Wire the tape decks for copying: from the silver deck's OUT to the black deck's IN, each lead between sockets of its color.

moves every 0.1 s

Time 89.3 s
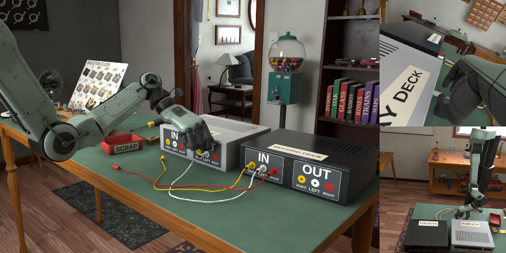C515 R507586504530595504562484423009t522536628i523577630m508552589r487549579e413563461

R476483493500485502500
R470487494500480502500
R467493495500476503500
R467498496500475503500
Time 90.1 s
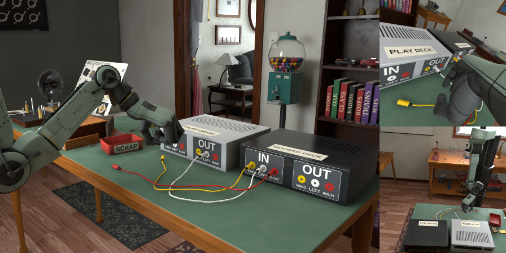C515 R478580501513597520598490485008t522537628i523577630m508552589r487549580e391573436

R471502498500475503500
R472503498501475503500
R471503499501475504500
R469503498501476504500
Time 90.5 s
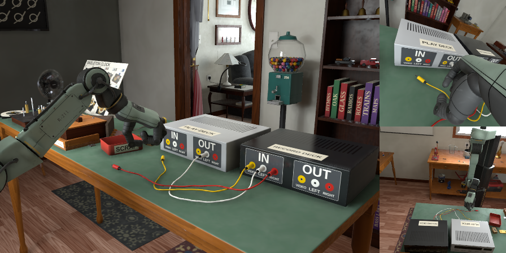C515 R466581501501597523598494519008t522537628i523577630m508552589r487549580e382573427

R469503498501476503500
R468506499500476503500
R468511499500476504500
R473516499500479503500
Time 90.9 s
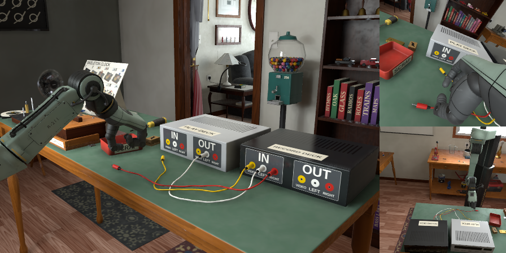C515 R449583500488597521582498557008t522537628i523577630m508552589r487549580e375573422

R482522499500484503500
R490523500500490503500
R497520500500496501500
R500513500
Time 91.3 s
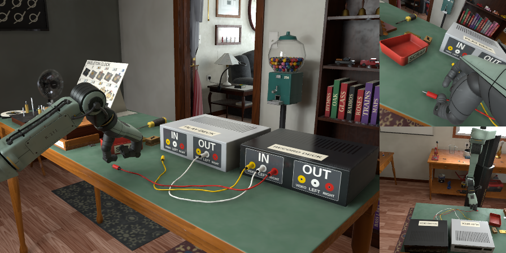C515 R445592500483597519574500567008t522537628i523577630m508552589r487549580e371572420

R500507500
hold
hold
hold
R497504502
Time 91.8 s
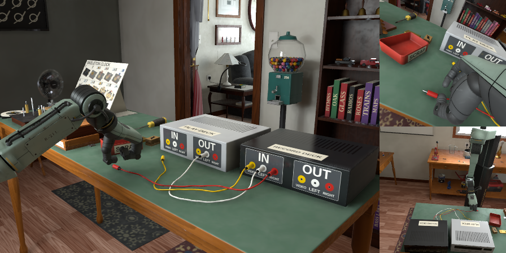C515 R445593500483597519574500567008t522537628i523577630m508552589r487549580e371572419

R494508505500501501500
R494511506
R495512505501501500500
R495512504501501500500
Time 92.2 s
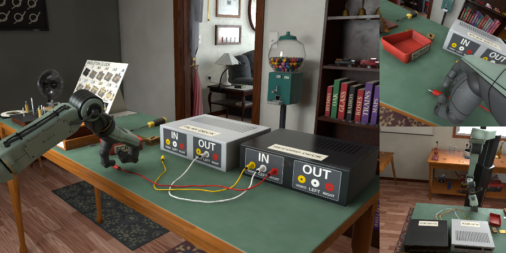C515 R443597502483597520575500566008t522537628i523577630m508552589r487549580e369571417

R497511502
R499509500
R500507500
hold
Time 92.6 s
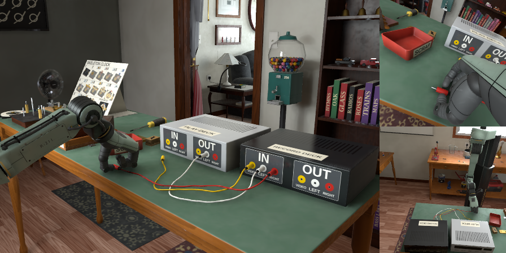C515 R442600503483596520576500566008t522537628i523577630m508552589r487549580e368571416

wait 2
Rt500502500i501497500
Rt500504500i501495500
hold
Ri500495500
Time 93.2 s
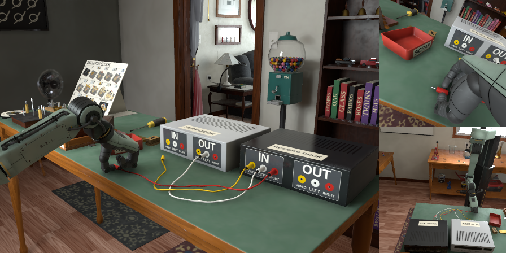C515 R442600503483596520576500566003t523540628i524572631m508552589r487549580e368571416

Ri500495500
Rt499501500i500495500
Rt500503500i500499500
Rt500501499i500498499
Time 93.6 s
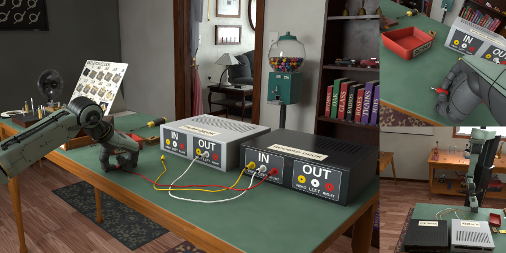C515 R442600503483596520576500566000t522541629i524568631m508552589r487549580e368571416

Rt501505497i501495497m500500497r500500497
Rt501509495i502490494m500500496r500500496
hold
Rt501510496i502490496m500500496r500500497
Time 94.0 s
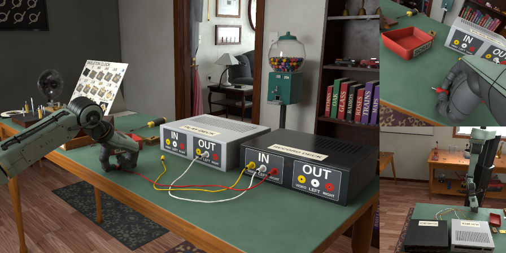C515 R442600503483596520576500566000t522542628i525567630m508552586r487549576e368571416

Ri502491496m500500496r500500497
Rm500500496r500500497
Rt501511495i501491495m500500496r500501497
Rm500500496r500501497
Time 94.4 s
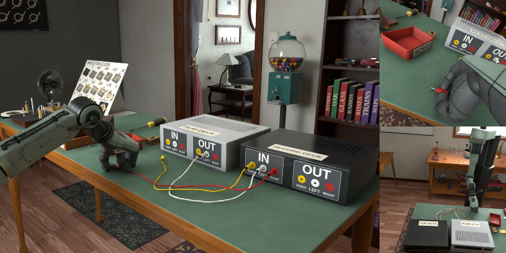C515 R442600503483596520576500566000t522542628i525566630m508552581r487549573e368571416

R500498500
R500493500m500501497r500501497
R503488499500501500500
R509484497500503501500
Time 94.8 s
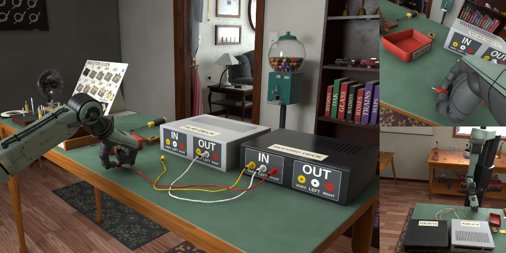C515 R443597503483596520576500565000t522542628i525566630m508553577r486550569e369571417

R518484495500508502500m500501499r500501498
R527487493500514504500
R532491491499519505500
R535494490499522505500
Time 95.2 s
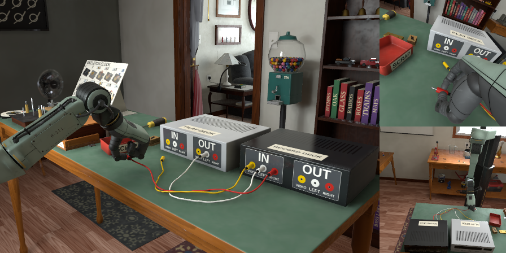C515 R453591500482595524587504549000t522542628i525566630m508554576r486551567e375573423

R535497490500524506500
R534498490500525506500
R532498491499525506500
R531498491499525505500
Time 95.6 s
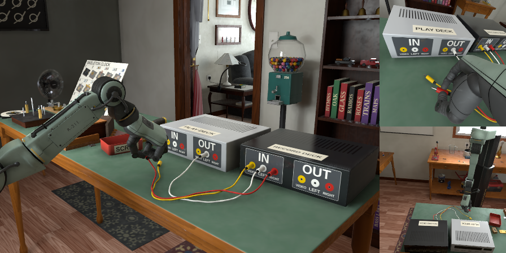C515 R469589495483594531598514513000t522542628i525566630m508554576r486551567e384573429

R531498491499525505500
R531498492499525506500
R531498492499524506500
R531497491499524505500
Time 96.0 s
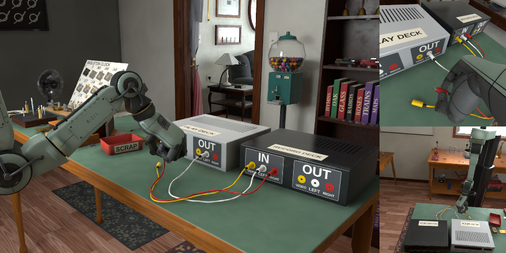C515 R483587492487592536594523475000t522542628i525566630m508554576r486551567e396572436

R532498492499525505500
R534499493499525506500
R534501496500523506500
R534505501500522505500
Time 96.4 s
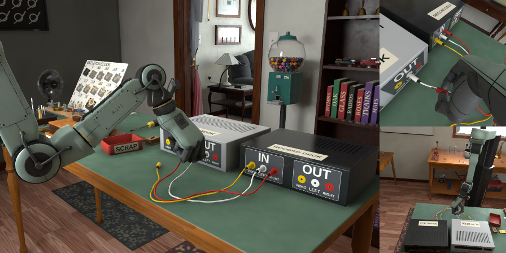C515 R498587489493591540576531443000t522542628i525566630m508554576r486551567e410569443

R530508506499518504500
R524510510499513503500
R517511511500508501500
R511509510500504500500
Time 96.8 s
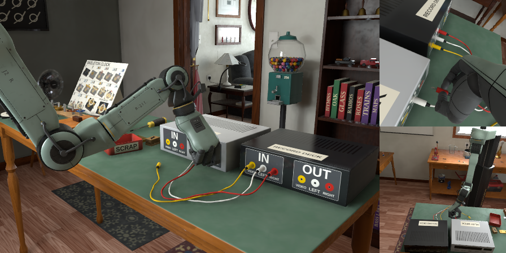C515 R509591492496591541560535428000t522542628i525566630m508554576r486551567e421564449

R506506507
hold
R500502500
hold
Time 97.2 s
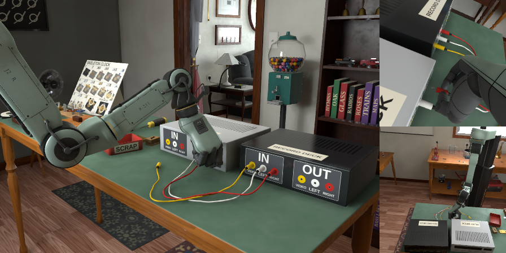C515 R511592494497591541559534427000t522542628i525566630m508554576r486551567e422563451

hold
R501501501
R502501503499500501500
R502501504
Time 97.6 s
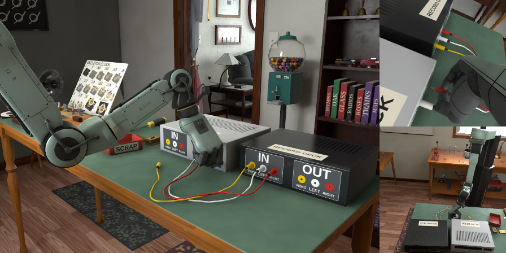C515 R511592494497591541559534427000t522542628i525566630m508554576r486551567e422563451

R502501503
R503500503
R503500503
R502501502
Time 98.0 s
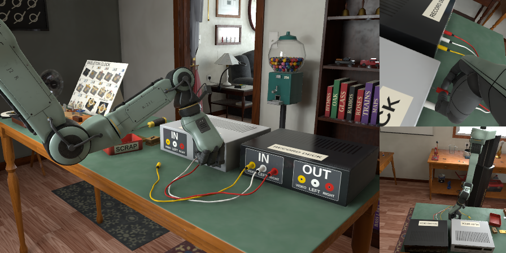C515 R512592496496592540559534427000t522542628i525566630m508554576r486551567e424562452

R502502501
R502501501
R501501501
R501501501
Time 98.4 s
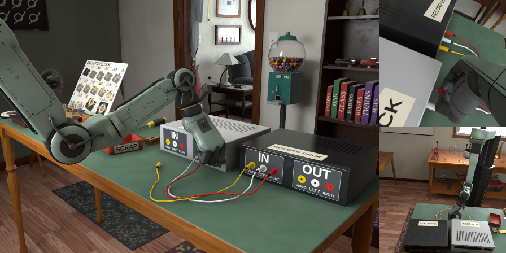C515 R513592497496592540559534427000t522542628i525566630m508554576r486551567e424562453

hold
hold
R501501501t503513494i502489494r500500501
R502501502t504521488i504481488m500500501
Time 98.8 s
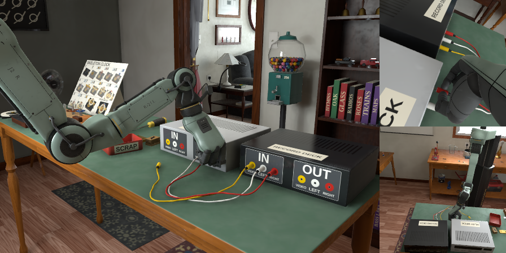C515 R513592497496592540559534427000t522543628i525566630m508554576r486551568e424562453

R504500504t505526484i505477484
R505500506
R506501507t505527483i506476483m500500499
R507500507r500500499
